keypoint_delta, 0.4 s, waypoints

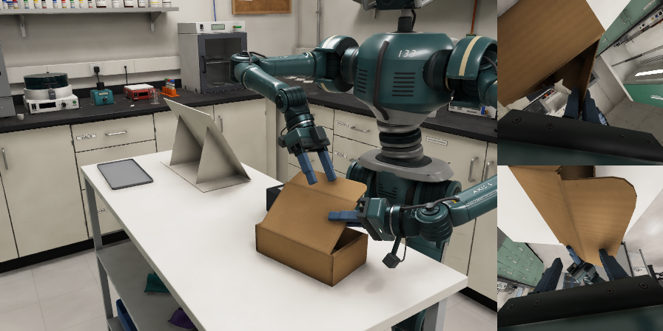R 163 357 955, 31 80 -51, 69 18 70, 69. L 184 428 882, -81 21 55, -49 -75 -44, 8. Base. Camera 555, -1 32 95, 100 3 0

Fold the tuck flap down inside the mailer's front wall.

R507540507483484482486508488 L499497498503507503495494496 B500500500
